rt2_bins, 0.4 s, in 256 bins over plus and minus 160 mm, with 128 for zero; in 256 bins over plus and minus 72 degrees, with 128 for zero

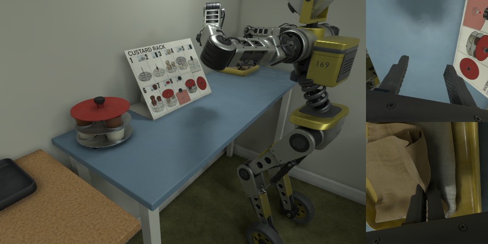R 589 -350 45, -4 26 -97, 14 -95 -26, 5. L 287 302 201, 5 -13 -99, 100 -8 6, 55. Base. Camera -398 1077 463, 66 -59 -46, -66 -75 0

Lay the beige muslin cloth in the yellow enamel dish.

0 129 127 124 128 128 128 240 128 128 128 128 128 128 128 128 128 128
